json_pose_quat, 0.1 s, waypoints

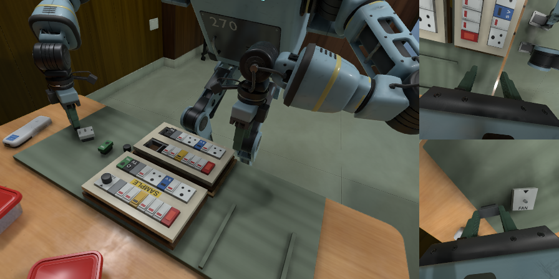R 493 -387 51, 0 0 -100, 37 93 0, 42. L 388 153 144, 0 0 -100, -100 0 0, 52. Base. Camera 869 272 519, -72 -31 -62, -47 88 9
{"right": {"position": [0.493, -0.387, 0.051], "rotation": [0.000, 0.188, 0.982, 0.000], "gripper": 0.042}, "left": {"position": [0.388, 0.153, 0.144], "rotation": [0.001, 0.706, -0.708, -0.001], "gripper": 0.052}, "base": [0.000, 0.000, 0.000]}

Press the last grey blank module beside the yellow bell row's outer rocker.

{"right": {"position": [0.489, -0.350, 0.091], "rotation": [0.001, 0.241, 0.971, 0.000], "gripper": 0.031}, "left": {"rotation": [0.002, 0.706, -0.708, 0.002]}}
